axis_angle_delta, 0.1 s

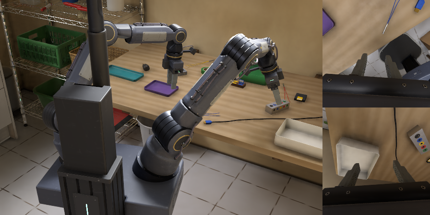R 459 -552 933, 3 -38 -93, 100 9 -1, 75. L 477 -108 933, -5 7 -100, -84 -54 0, 40. Base. Camera -1024 -431 1706, 84 21 -50, 23 -97 -1

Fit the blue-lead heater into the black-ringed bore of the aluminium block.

right position: 6.1 -1.7 -3.0; rotation: -0.26 -0.07 0.96 16.7
left position: 0.2 -4.5 -3.6; rotation: 0.07 0.02 -1.00 8.8
base: 0.0 0.0 0.0
